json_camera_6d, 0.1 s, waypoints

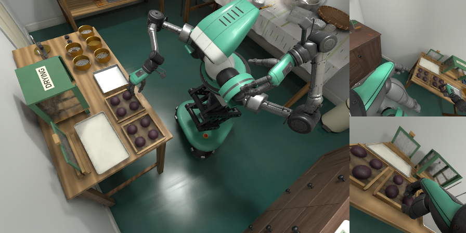R -215 -139 1014, -25 59 77, -79 34 -51, 22, tips 15 28 124, 23 65 125, 6 65 125, -10 40 66, -22 39 60. L 259 -147 642, -72 -4 69, 32 -90 28, 96, tips 15 12 123, 21 -106 124, 4 -106 125, -13 -107 122, -28 -104 102. Base. Camera 891, 8 -50 -86
{"right": {"position": [-0.215, -0.139, 1.014], "rotation": [0.560, 0.737, -0.378, -0.789, 0.337, -0.513], "gripper": 0.022, "thumb": [0.015, 0.028, 0.124], "index": [0.023, 0.065, 0.125], "middle": [0.006, 0.065, 0.125], "ring": [-0.010, 0.040, 0.066], "little": [-0.022, 0.039, 0.060]}, "left": {"position": [0.259, -0.147, 0.642], "rotation": [-0.615, -0.424, -0.664, 0.322, -0.904, 0.280], "gripper": 0.096, "thumb": [0.015, 0.012, 0.123], "index": [0.021, -0.106, 0.124], "middle": [0.004, -0.106, 0.125], "ring": [-0.013, -0.107, 0.122], "little": [-0.028, -0.104, 0.102]}, "base": [0.000, 0.000, 0.000]}

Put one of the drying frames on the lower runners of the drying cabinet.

{"right": {"position": [-0.219, -0.119, 1.049], "rotation": [0.549, 0.740, -0.388, -0.799, 0.327, -0.505], "gripper": 0.022, "thumb": [0.015, 0.028, 0.124], "index": [0.023, 0.066, 0.125], "middle": [0.007, 0.065, 0.125], "ring": [-0.010, 0.041, 0.066], "little": [-0.021, 0.040, 0.059]}, "left": {"position": [0.259, -0.147, 0.642], "rotation": [-0.615, -0.428, -0.663, 0.324, -0.903, 0.282], "gripper": 0.096, "thumb": [0.015, 0.012, 0.123], "index": [0.021, -0.106, 0.124], "middle": [0.004, -0.106, 0.125], "ring": [-0.013, -0.107, 0.122], "little": [-0.028, -0.104, 0.102]}, "base": [0.000, 0.000, 0.000]}
